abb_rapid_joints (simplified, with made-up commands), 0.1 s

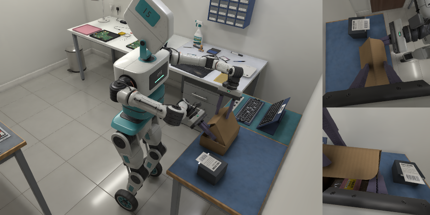R joints 85 2 -117 106 -156 99 126, 517 0 922, 87 -12 -48, -16 -99 -3, 2. L joints 79 32 -65 85 -88 95 -46, 512 107 1010, -4 -31 -95, -99 12 0, 55. Torso joints 387. Base. Camera 729 -1040 1900, -38 70 -61, 87 49 2
T_ROB_R: MoveAbsJ [84.8,1.7,-116.9,105.6,-156.2,98.9,126.2], v10, fine, tool0;
T_ROB_R: g_MoveTo 2.2;
T_ROB_L: MoveAbsJ [78.9,32.4,-65.0,85.2,-87.9,95.0,-45.5], v10, fine, tool0;
T_ROB_L: g_MoveTo 54.7;
Set_torso [386.7];
Set_base [0.0,0.0,0.0];

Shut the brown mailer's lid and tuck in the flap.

T_ROB_R: MoveAbsJ [84.9,1.8,-116.3,105.4,-155.3,98.7,125.6], v30, fine, tool0;
T_ROB_R: g_MoveTo 0.2;
T_ROB_L: MoveAbsJ [77.9,30.7,-66.1,81.1,-89.5,93.4,-48.3], v200, fine, tool0;
Set_base [0.2,0.0,0.0];
